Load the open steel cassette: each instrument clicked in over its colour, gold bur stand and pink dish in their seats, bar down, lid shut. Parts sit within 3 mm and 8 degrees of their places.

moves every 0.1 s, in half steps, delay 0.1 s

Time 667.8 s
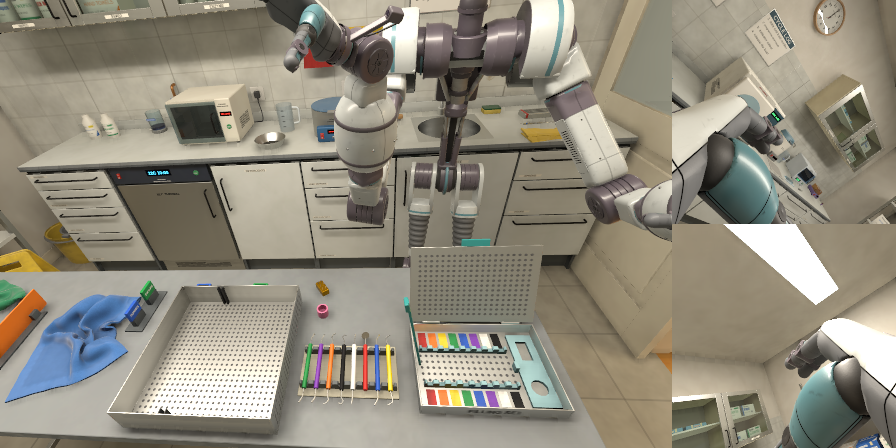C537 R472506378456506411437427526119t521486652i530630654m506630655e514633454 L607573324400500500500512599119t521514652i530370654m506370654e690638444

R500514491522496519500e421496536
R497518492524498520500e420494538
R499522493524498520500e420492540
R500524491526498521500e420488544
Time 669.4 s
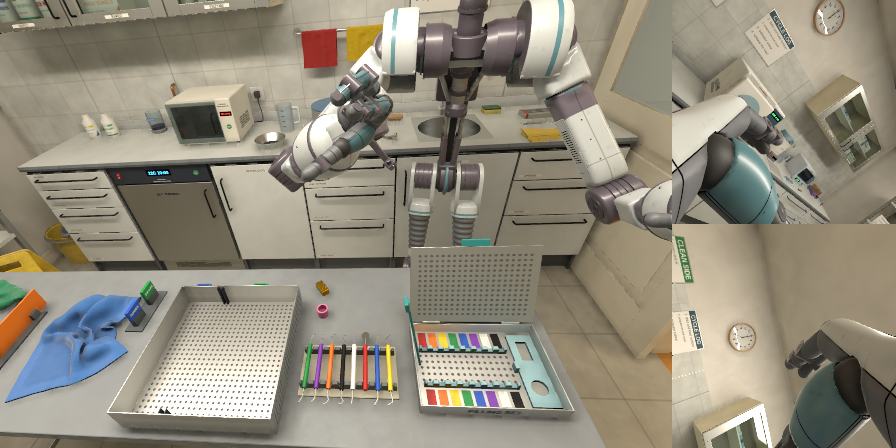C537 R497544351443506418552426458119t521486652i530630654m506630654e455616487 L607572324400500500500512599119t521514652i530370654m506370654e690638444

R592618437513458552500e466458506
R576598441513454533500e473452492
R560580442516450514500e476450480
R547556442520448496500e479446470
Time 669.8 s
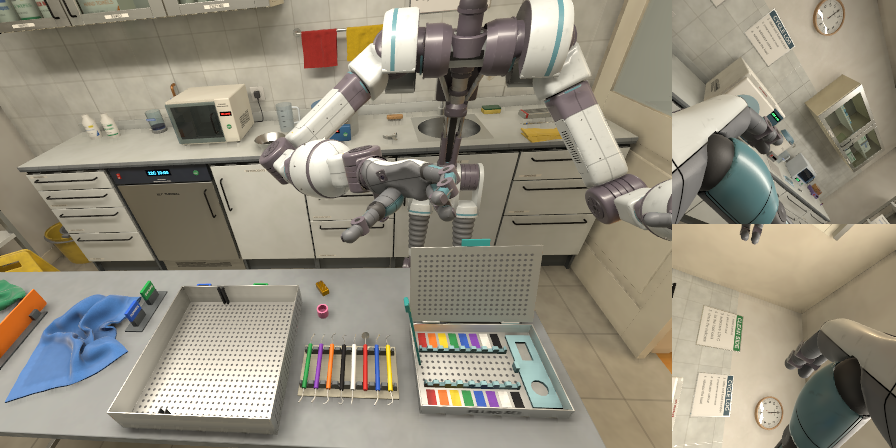C537 R516566338467497406584453472119t521486652i530630654m506630654e450609488 L607572324400500500500512599119t521514652i530370654m506370654e690637444

R532540446525450485500e482442463
R522522453528450478500e486438460
R512510461532452475500e488436459
R503500470536454475500e490434460
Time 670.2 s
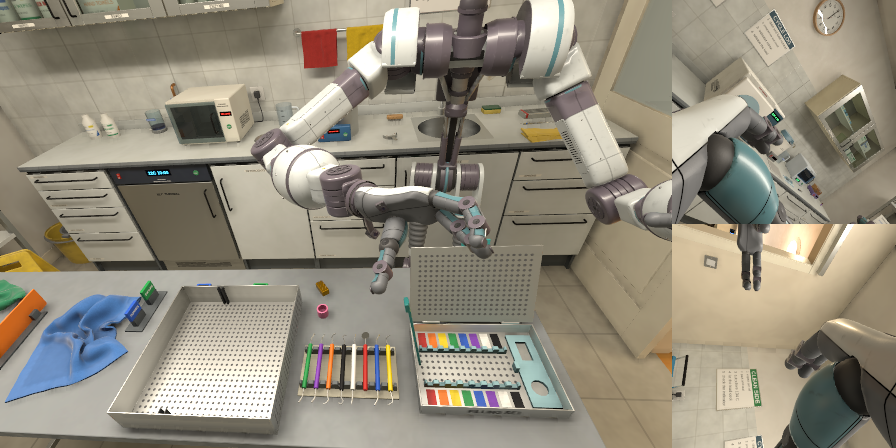C537 R524575327502515401584446493119t521486652i530630654m506630654e447599481 L607572324400500500500512599119t521514652i530370654m506370654e690638444

R495498478541458475500e490434460
R487490485542460476500e491434463
R477486493543464478500e494436466
R470476503544466481500e495434469
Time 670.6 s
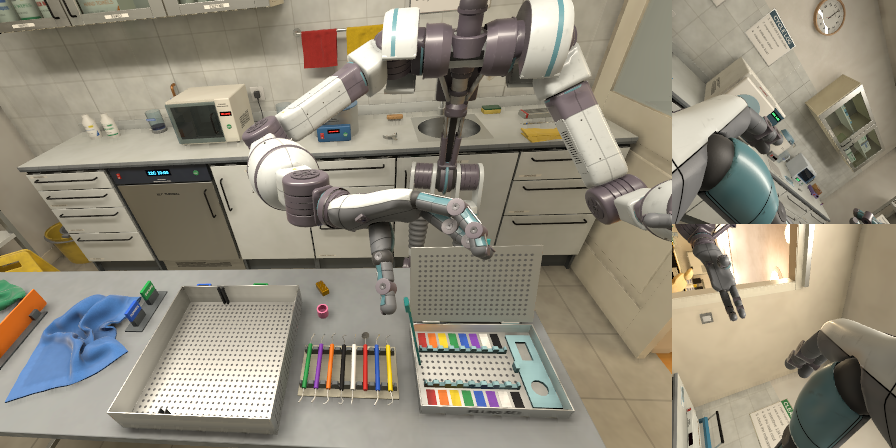C537 R523576324534538414574433500119t521486652i530630654m506630654e445586473 L607573324400500500500512599119t521514652i530370654m506370654e690638444

R466472511546468482500e496432471
R466476517547470485500e498436471
R468474520546474491500
R479476521544476496500
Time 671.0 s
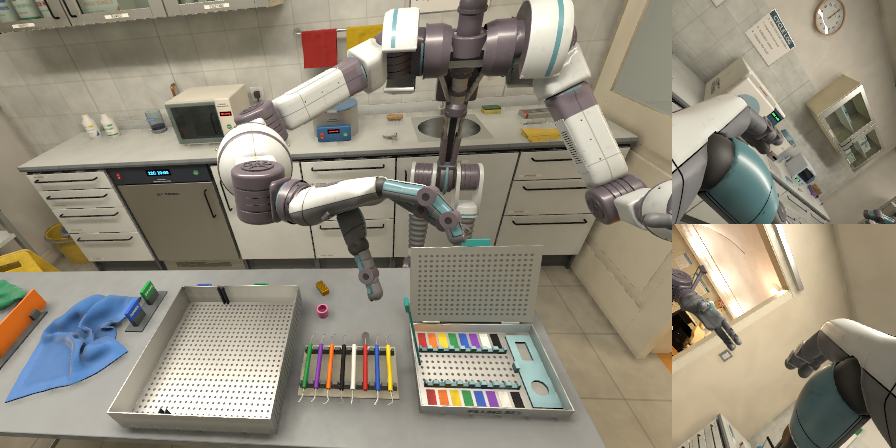C537 R517571328557556440566425492119t521486652i530630654m506630654e444573467 L607573324400500500500512599119t521514652i530370654m506370654e690638444

R493486523539478501500
R508498521537478506500e513442468
R523508517532480511500e516438466
R535516514527482517500e521440465
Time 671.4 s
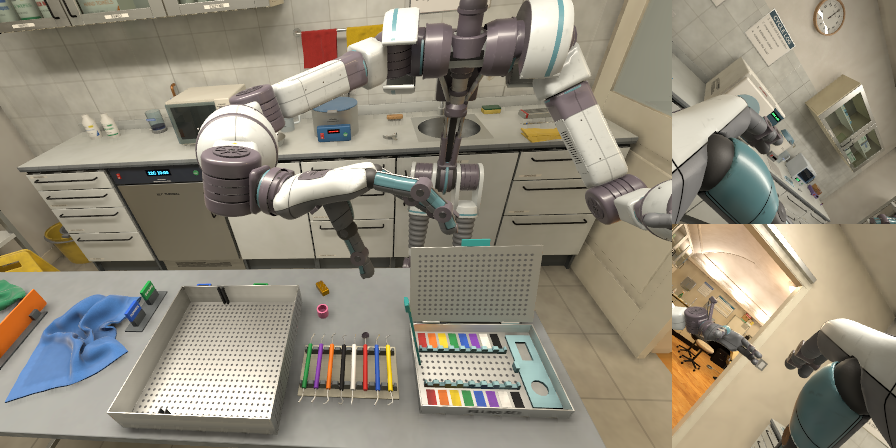C537 R516569334564570468569430482119t521486652i530630654m506630654e446561462 L607573324400500500500512599119t521514652i530370654m506370654e690638444

R544530514525484523500e522444466
R544536514522486524500e522444468
R539538516519488525500e523444469
R530538516517488526500e524446473
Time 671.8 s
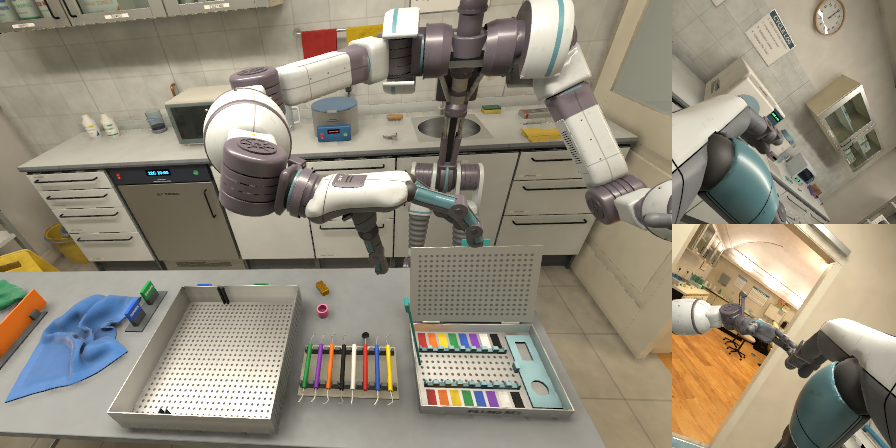C537 R524575337556582486579442480119t521486652i530630654m506630654e450549454 L607573324400500500500512599119t521514652i530370654m506370654e690638444

R523532517516490527500e525444474
R514536518517492526500e524448476
R506528516515492525500e525446481
R497524516515494525500e524448482
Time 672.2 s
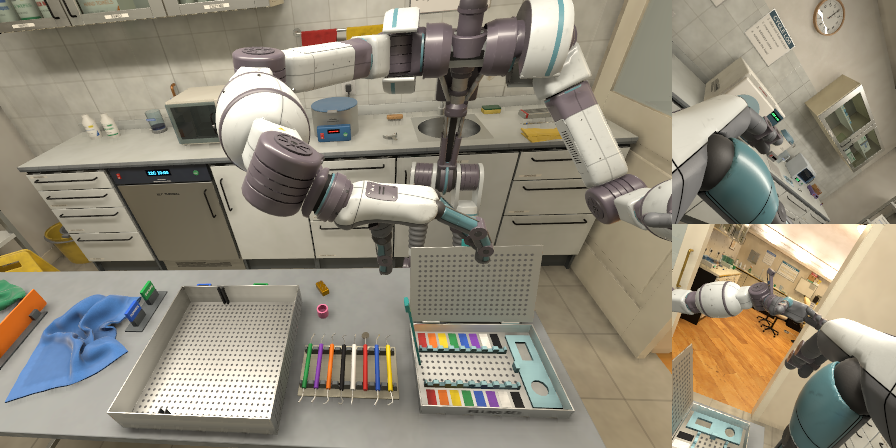C537 R528584342539592502590462480119t521486652i530630654m506630654e455538449 L607572324400500500500512599119t521514652i530370654m506370654e689638444

R493522514514496526500e523450484
R488520516512496526500e522452486
R484516515511496523500e521452488
R480510515511498523500e519454491
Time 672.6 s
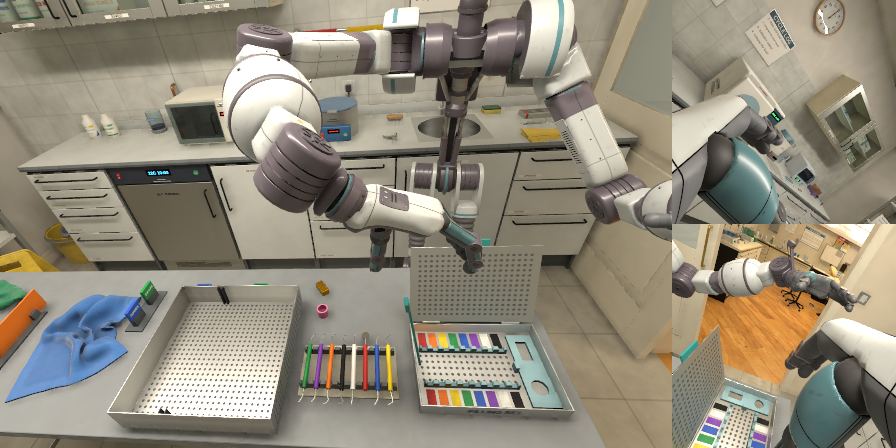C537 R526589346522597512596481481119t521486652i530630654m506630654e460528446 L607573324400500500500512599119t521514652i530370654m506370654e690638444

R476510513512500521500e520458494
R476504513510500520500e520458496
R473502511509500519500e519460498
R474506512507500519500e517466497
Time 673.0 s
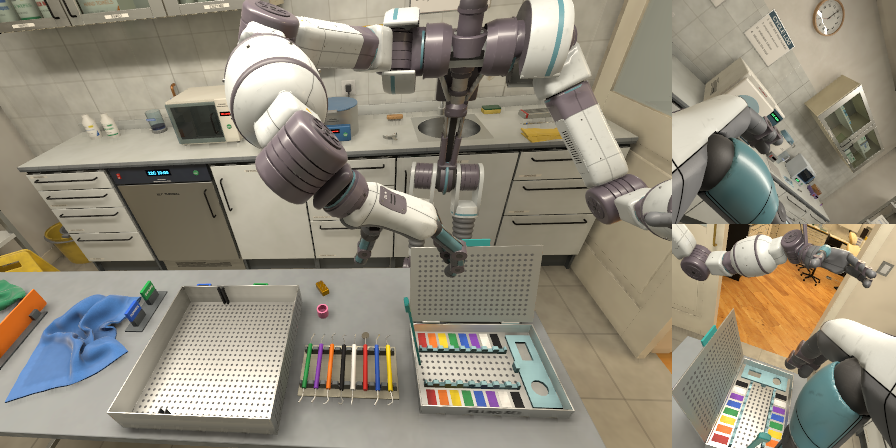C537 R521591348509598519598495480119t521486652i530630654m506630654e463519445 L607572324400500500500512599119t521514652i530370654m506370654e690637444

R475500510508502517500e514468498
R474496508506502516500e513468500
R474500508507502514500e514474498
R477496507505502513500e513474500
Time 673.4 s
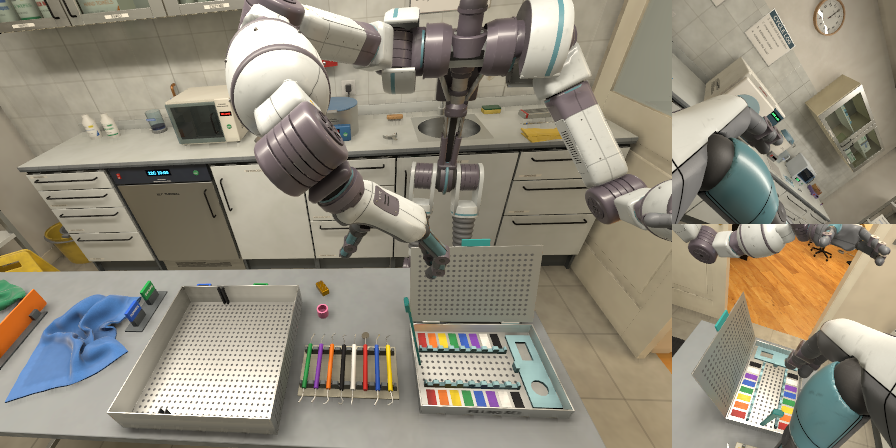C537 R514592351496597524597509479119t521486652i530630654m506630654e466512445 L607573324400500500500512599119t521514652i530370654m506370654e690638444

R480494506504502511500e511476501
R481498507504500511500
R484498506505500509500
R487494505504502506500
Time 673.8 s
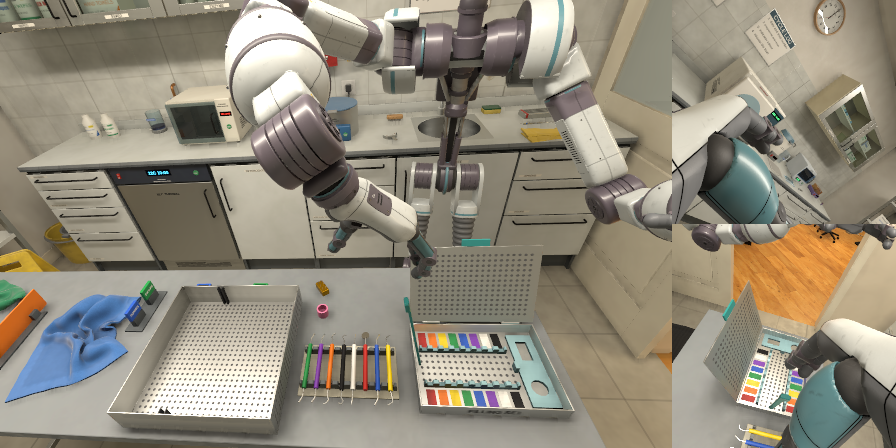C537 R510591353489596527596517479119t521486652i530630654m506630654e469508444 L607573324400500500500512599119t521514652i530370654m506370654e690638444

R489498504502502505500
R492500503
Re506490501
hold
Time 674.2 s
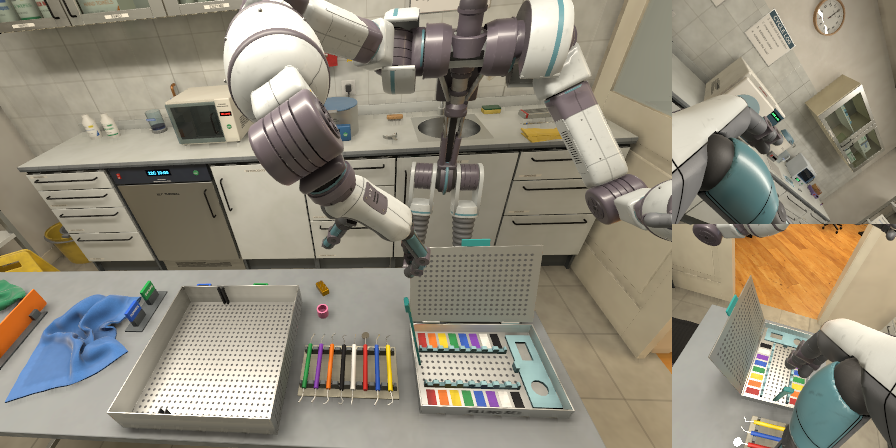C537 R507590353486595529595521478119t521486652i530630654m506630654e469506445 L607573324400500500500512599119t521514652i530370654m506370654e690638444

hold
hold
hold
hold
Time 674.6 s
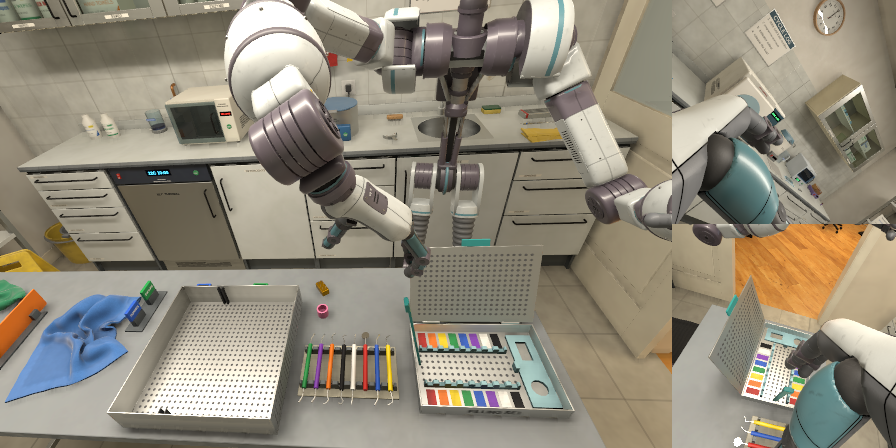C537 R508590353486595529595521478119t521486652i530630654m506630654e470505445 L607573324400500500500512599119t521514652i530370654m506370654e690638444

Ri498500500m500490500
Ri496500500m500464492
Ri493500499m501436468
Ri494500499m502440448
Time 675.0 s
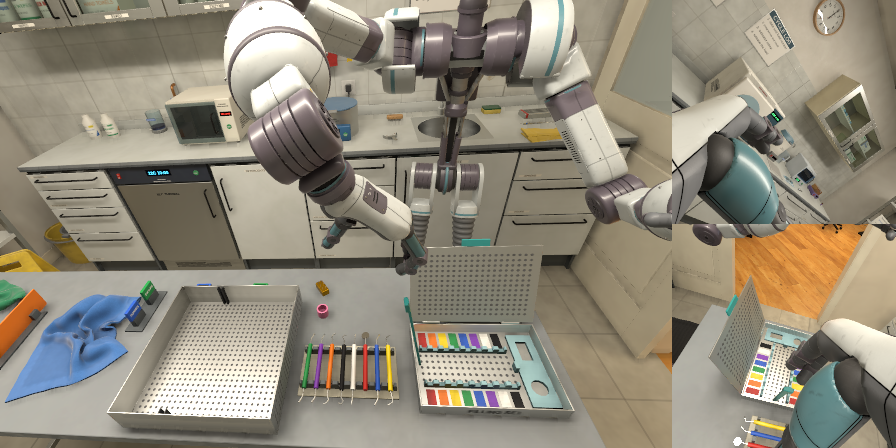C537 R508590353486595529595521478110t521486652i527629653m506605651e470505445 L607572324400500500500512599119t521514652i530370654m506370654e690637444

Rm503463449
hold
Ri499500500
Rm500499496
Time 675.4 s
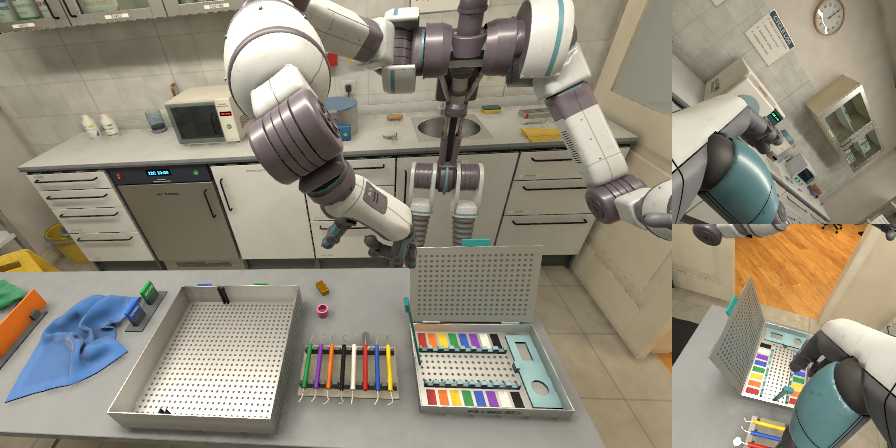C537 R508590353486595529595521478085t522486652i522629653m508555595e470505445 L607572324400500500500512599119t521514652i530370654m506370654e690637444

Ri500497501
R502516496t500504501i500489502e494520495
R505542489t500507502i500486502e488548488
R504572478t500510501i500486501e491576476
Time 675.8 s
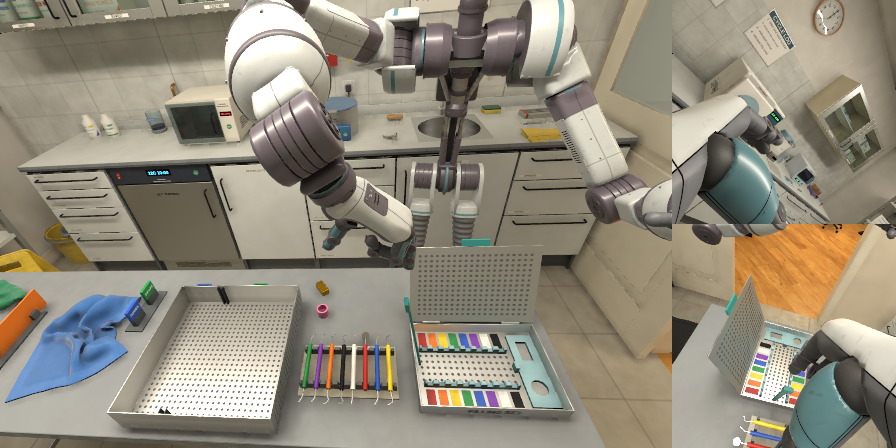C537 R508592353486595528595521478080t522488652i522622654m508555593e469506444 L607572324400500500500512599119t521514652i530370654m506370654e690637444

R502590463t500511500i500488500e507580466
R503600457t500511500i500489500
R505606456t500510500i500489500
R509606462t500510500i500489500
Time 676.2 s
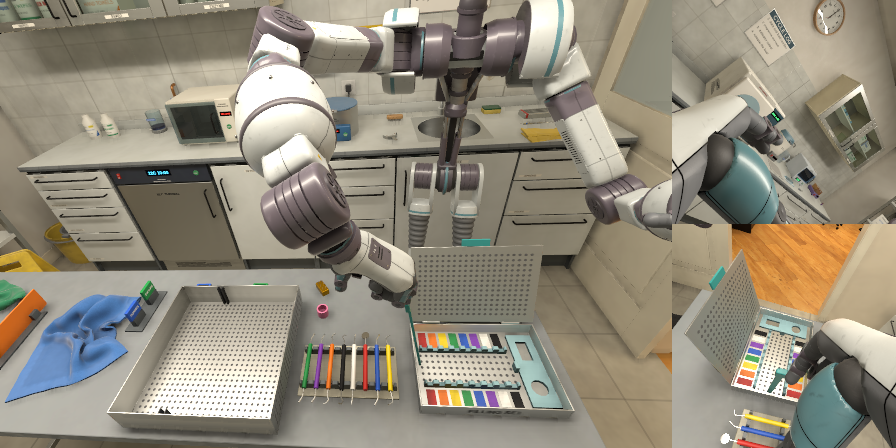C537 R508612346486595529595521478058t522501653i522606655m508555593e471522437 L607573324400500500500512599119t521514652i530370654m506370654e690638444

R514606469t500511500i500489500
R518610480t500511500i500489500
R524612487t500510500i501489500
R527610490t500510500i501489500
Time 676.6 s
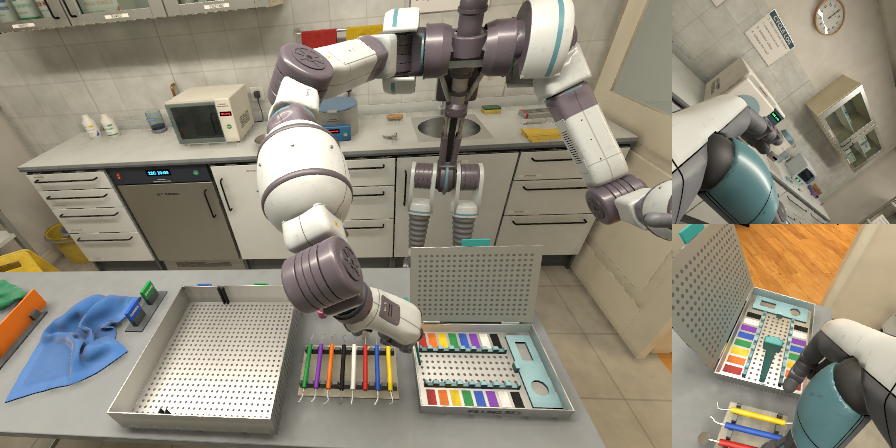C537 R512634340486595529595521478039t522514653i522593655m508554593e479538429 L607572324400500500500512599119t521514652i530370654m506370654e690638444

R528610493t500510500i501489500
R520596494t500510500i501489500
R512576497t500510500i501490500
R504546500497500501500t500511500i501495500
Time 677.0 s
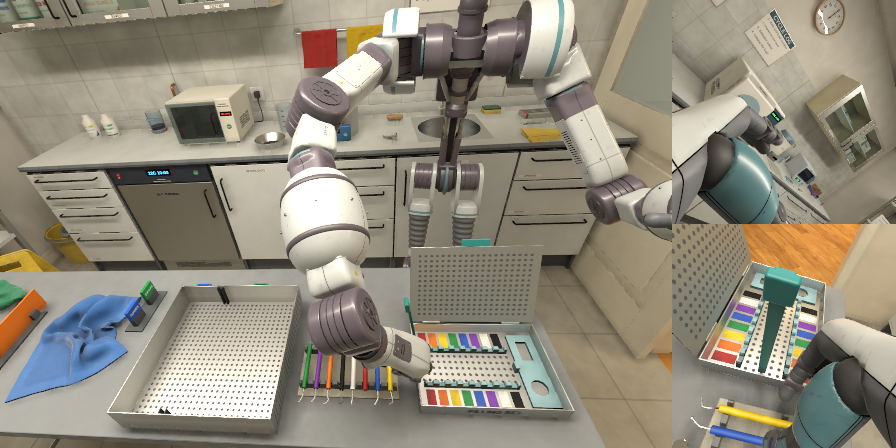C537 R516656338486595529595521478020t522526653i523579655m508554593e486554425 L607573324400500500500512599119t521514652i530370654m506370654e690638444

R502520501t500511500i500497500
hold
Rt500508497i501489497m500500499
Rt500501500i500499500m500500501
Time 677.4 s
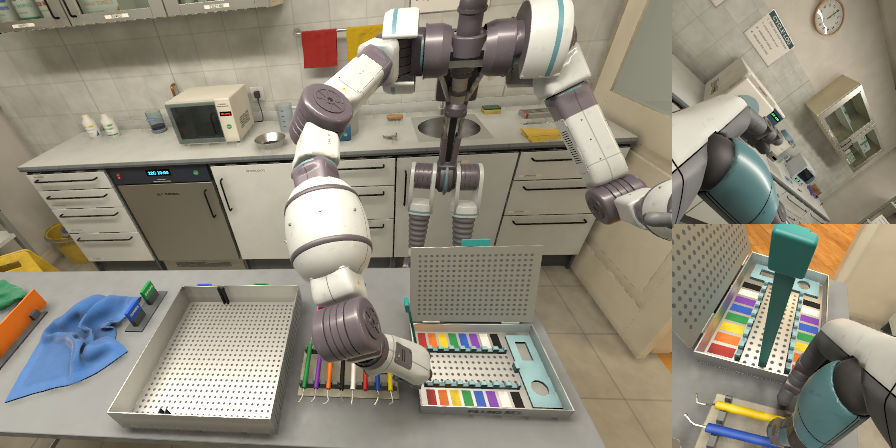C537 R517659338486595528595521478006t522538654i524575655m508554593e488557425 L607572324400500500500512599119t521514652i530370654m506370654e690638444

Rt500503500m500500501
Rt501507499i501496499m500500499
R497504501t500499500i500502500m500500499
R497510501t499500500i500501500
